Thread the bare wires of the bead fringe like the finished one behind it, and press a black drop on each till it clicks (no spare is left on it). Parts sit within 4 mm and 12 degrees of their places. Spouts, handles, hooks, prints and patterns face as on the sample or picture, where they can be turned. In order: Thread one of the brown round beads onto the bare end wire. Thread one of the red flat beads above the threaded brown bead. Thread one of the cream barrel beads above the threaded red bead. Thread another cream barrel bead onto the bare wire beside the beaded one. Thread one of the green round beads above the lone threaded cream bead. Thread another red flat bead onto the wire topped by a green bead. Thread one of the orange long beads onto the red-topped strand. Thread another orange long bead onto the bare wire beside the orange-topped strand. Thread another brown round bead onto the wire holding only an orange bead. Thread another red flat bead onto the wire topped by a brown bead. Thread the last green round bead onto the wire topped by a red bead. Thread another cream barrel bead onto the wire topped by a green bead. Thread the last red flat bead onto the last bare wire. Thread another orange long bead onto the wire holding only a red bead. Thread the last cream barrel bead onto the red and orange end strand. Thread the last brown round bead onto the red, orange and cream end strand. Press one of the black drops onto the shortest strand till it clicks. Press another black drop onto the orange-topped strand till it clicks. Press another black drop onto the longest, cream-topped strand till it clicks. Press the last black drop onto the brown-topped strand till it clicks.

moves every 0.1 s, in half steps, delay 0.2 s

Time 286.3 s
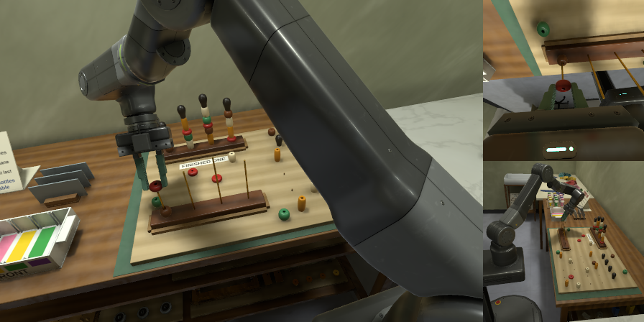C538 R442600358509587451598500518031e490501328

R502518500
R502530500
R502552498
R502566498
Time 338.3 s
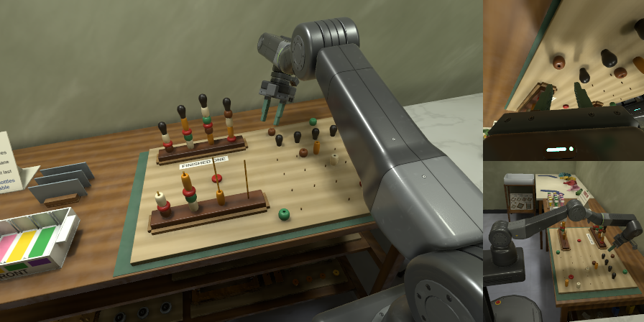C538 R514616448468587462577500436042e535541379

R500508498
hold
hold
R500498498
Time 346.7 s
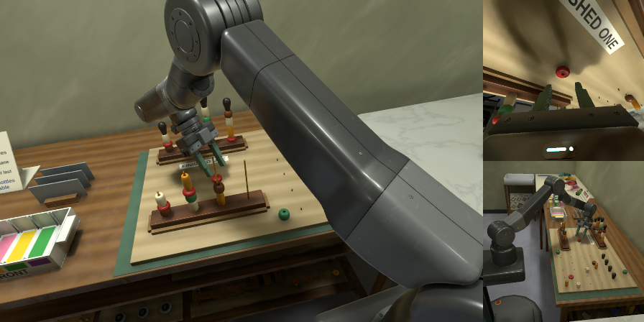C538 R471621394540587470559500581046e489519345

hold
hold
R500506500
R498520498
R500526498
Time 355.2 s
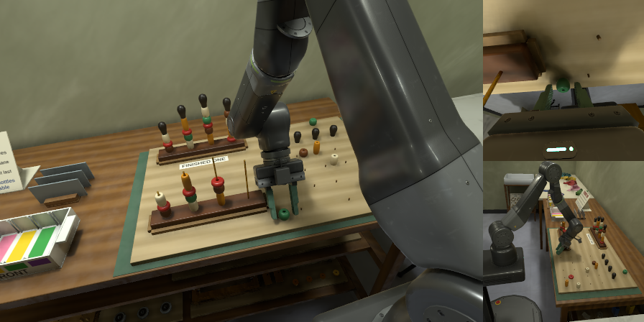C538 R514627355509586451598500518043e516494342

hold
hold
hold
hold
hold
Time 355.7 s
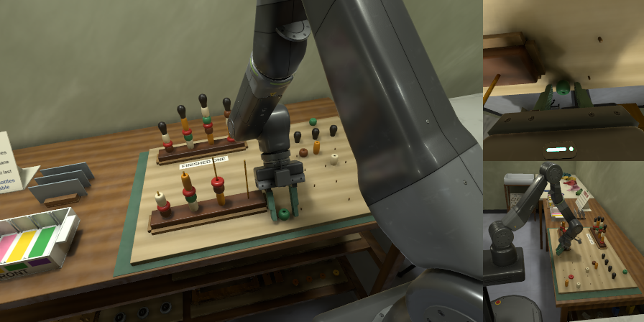C538 R515628355509586450598500518043e516494343

hold
hold
R500498500500500500496
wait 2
R502500498
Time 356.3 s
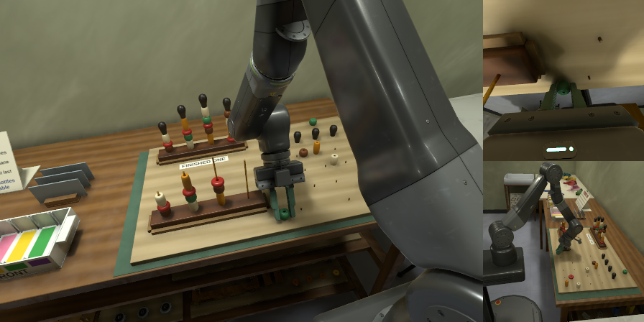C538 R514628355509586450598500518027e516494343

R502490498
R502474500
R501450504502502500500
R498420511500504500500
R487404515500506500500
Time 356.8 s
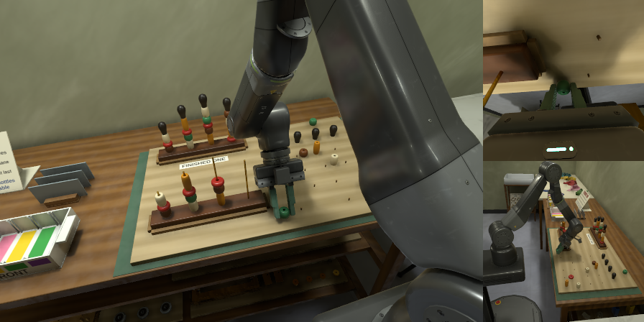C538 R514626355509586450598500518027e516493341

R471406517500506500500
R447414512
R427424504
R413432497500498500500
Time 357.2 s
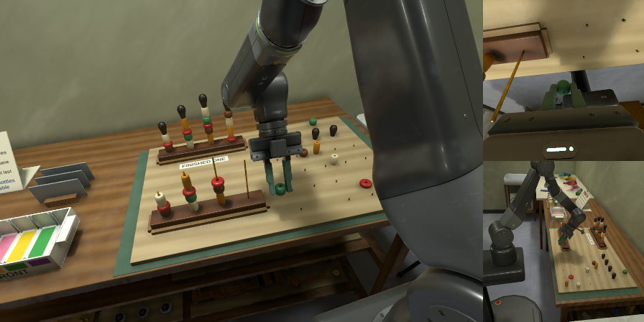C538 R511607358507587451599500514027e522483331

R408438494498496500500
R411442495498496502500
R415448497500496502500
R432456497
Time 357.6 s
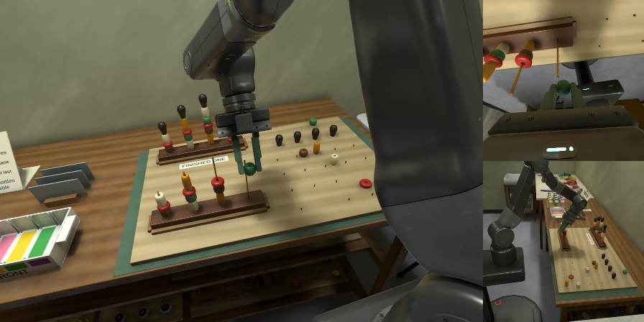C538 R493592359508587451599500516027e519481324

R454472498
R476484501
hold
hold
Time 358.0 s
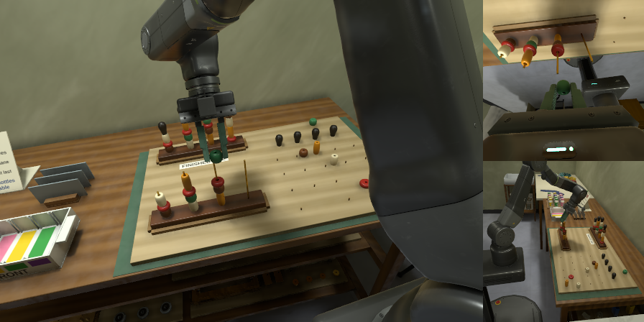C538 R478583359509587451598500518027e514481321

R503500497500498500500
hold
hold
hold
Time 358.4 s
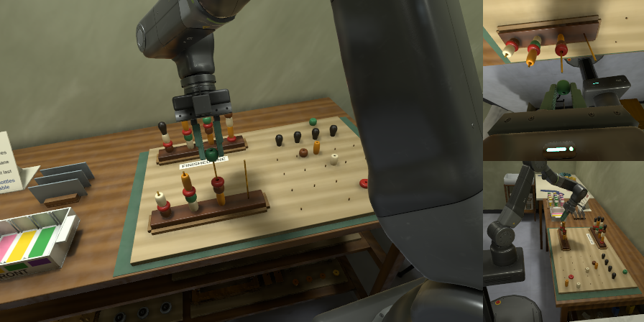C538 R477582359509587451598500518027e513481321

R501498512
R497500523500502500500
R497504523
R499506515
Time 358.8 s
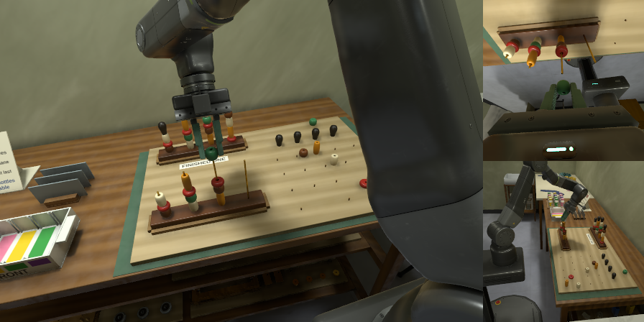C538 R476582361509587451598500518027e513482322

R501508506
R502512500
R502520498
R502528498
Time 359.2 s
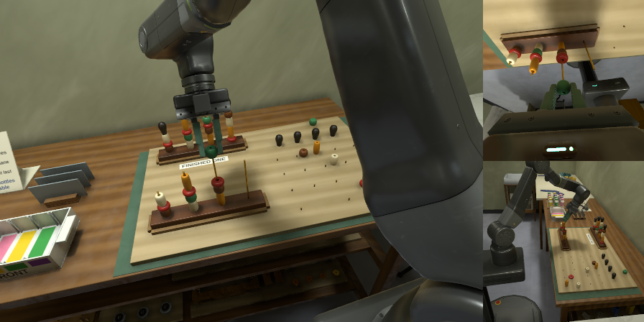C538 R476584364509587451598500517027e512484325

R502538500
R502546500
R504552499
R503548497
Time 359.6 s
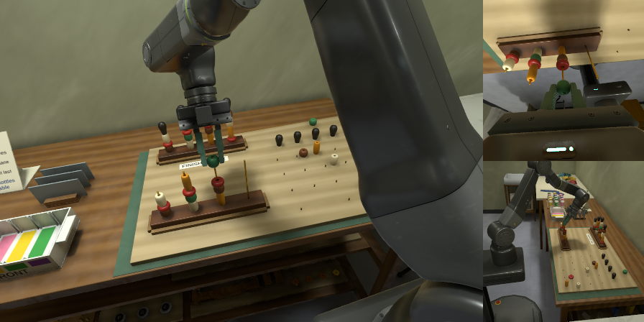C538 R476592364509587451598500517027e510486327

R502534498
R502516500500500500512
R502506500
hold
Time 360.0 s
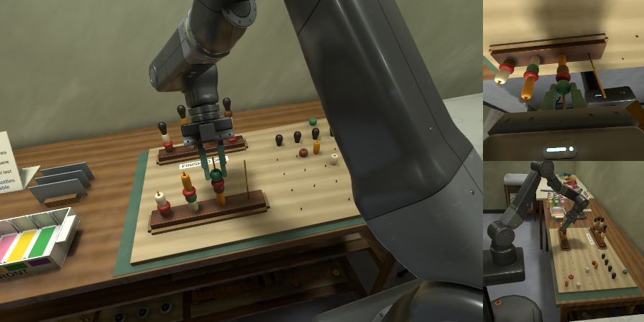C538 R476601364509587451598500517027e507490330

hold
hold
hold
hold
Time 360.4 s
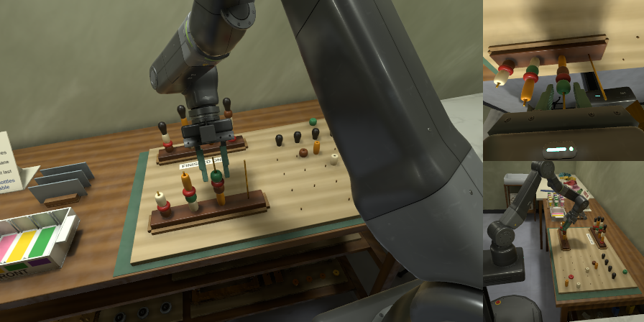C538 R476601364509586451598500517039e506491331

hold
R500490502
R500478510500500502500
R505470521500502502500
R516470535500506500500
R537478545500512500500
R564492549500516500500
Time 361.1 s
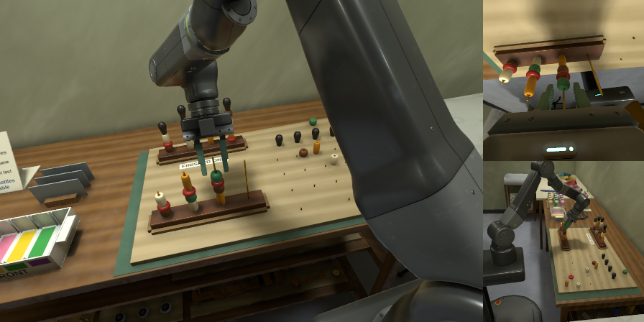C538 R476597366508587451599501517039e508490331

R584504547500518500497
R594512543500518500500
R597516540500518500500
R596518536500518500500
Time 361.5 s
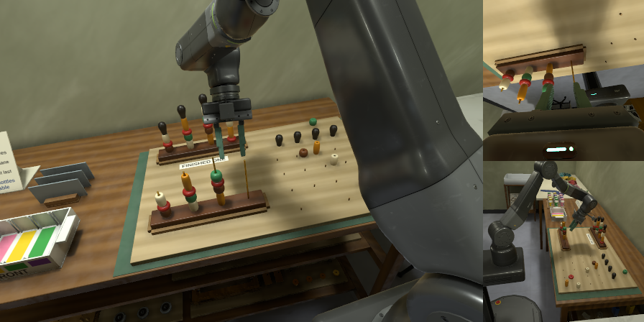C538 R488595377502586450600501506039e515490336

R596520536500516500500
R596520536502516500500
R596520536502518500500
R596518534500518498500
